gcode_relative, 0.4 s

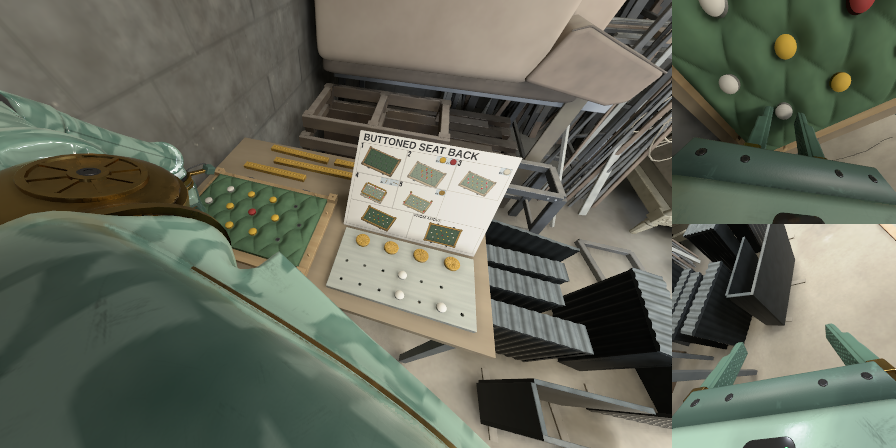R 77 -500 655, 64 -37 -68, -65 -74 -20, 110. L 123 662 917, 0 0 -100, -30 -95 0, 31. Base. Head 43 54. Camera 86 50 1479, 43 40 -81, 68 -73 0

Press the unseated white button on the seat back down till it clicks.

T2 G91 G1 X0.2 Y0.4 Z0.1 A0.0 B0.0 C0.0 S0.5
